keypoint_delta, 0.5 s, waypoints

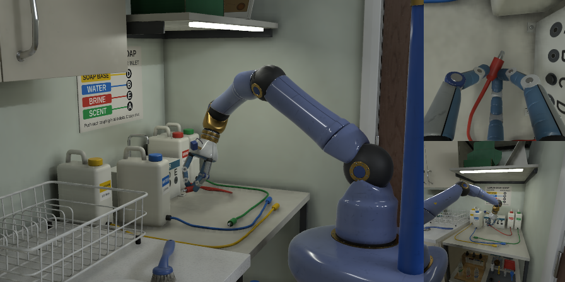R -62 426 1609, -33 91 -25, -58 1 82, 10, tips 0 -17 149, 8 9 147, -6 9 146. Camera 1389, 0 17 98, 100 1 0

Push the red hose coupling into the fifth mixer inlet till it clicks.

R520499537472503549505502569t500532480i488477487m507479490
